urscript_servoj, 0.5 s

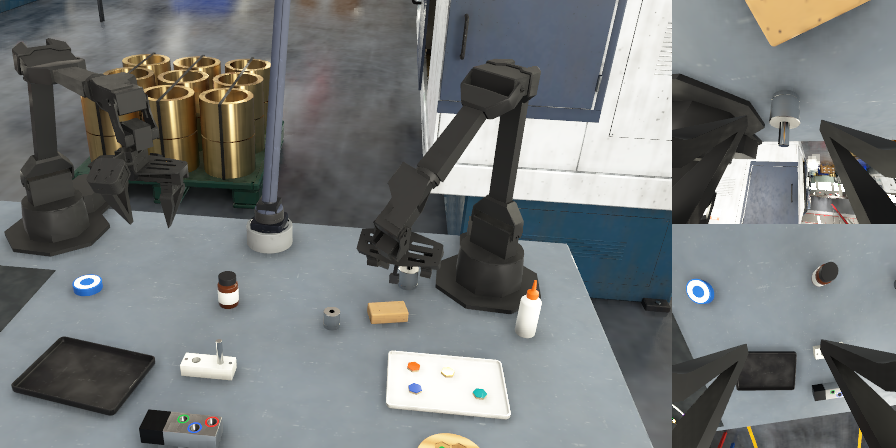R joints 52 17 70 3 93 53, 327 -114 213, -3 4 -100, 2 100 4, 66. L joints 41 1 131 19 84 -158, 147 306 68, -63 12 -76, -18 -98 0, 66. Camera 1200 336 724, -87 -14 -48, -17 98 3
servoj([0.9081, 0.2900, 1.2196, 0.0448, 1.6188, 0.9285]) # right
rq_move(0) # right
servoj([0.7171, 0.0222, 2.2915, 0.3343, 1.4643, -2.7531]) # left
rq_move(0) # left

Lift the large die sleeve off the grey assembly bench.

servoj([0.7607, 0.0290, 2.3720, 0.3661, 1.3634, -2.7555]) # left
rq_move(12) # left
